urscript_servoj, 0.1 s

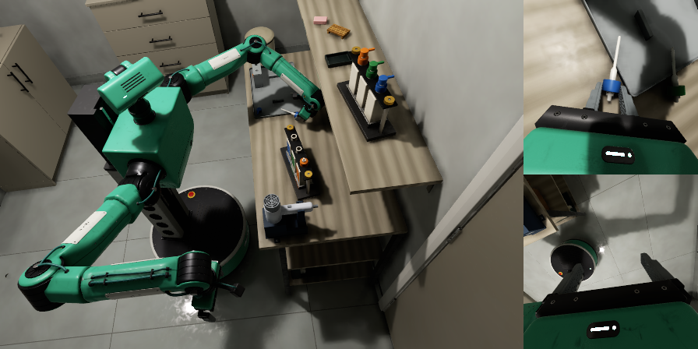R joints 18 116 -8 105 117 -95 10, 403 -565 331, 0 0 -100, 0 -100 0, 110. L joints 92 44 -114 79 -86 102 12, 579 406 22, -45 34 -83, 42 90 14, 32. Torso joints 530. Base. Camera 650 -773 1250, -15 55 -82, 99 11 -10
servoj([0.3220, 2.0234, -0.1343, 1.8296, 2.0426, -1.6560, 0.1754]) # right
rq_move(0) # right
servoj([1.6038, 0.7629, -1.9838, 1.3826, -1.4986, 1.7821, 0.2011]) # left
rq_move(181) # left
set_torso([0.530])
set_base([0.000, 0.000, 0.0000])

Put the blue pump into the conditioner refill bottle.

servoj([0.3231, 2.0232, -0.1354, 1.8298, 2.0425, -1.6560, 0.1751]) # right
servoj([1.6192, 0.7615, -1.9772, 1.3857, -1.4910, 1.8010, 0.2024]) # left
rq_move(194) # left
set_base([0.000, 0.000, -0.0002])
